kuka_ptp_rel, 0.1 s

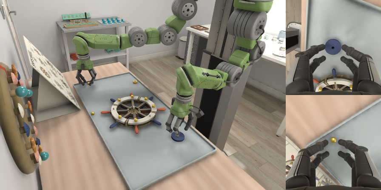R joints 17 32 45 18 141 116 -26, 623 -368 33, 0 0 -100, -86 51 0, 25, tips 18 -20 146, 18 20 147, -18 20 147, -18 -20 146. L joints 9 -39 86 65 121 147 -54, 415 247 55, 0 0 -100, 97 24 0, 42, tips 19 29 147, 18 -29 147, -18 -29 147, -18 29 147. Torso joints 659. Base. Camera 881 723 630, -43 -72 -54, -87 50 3

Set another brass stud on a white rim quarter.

R: PTP_REL {A1 0.07, A2 -0.41, A3 -0.24, A4 0.47, A5 0.52, A6 -0.65, A7 0.23}
R: GRIP(24.9)
L: GRIP(41.9)
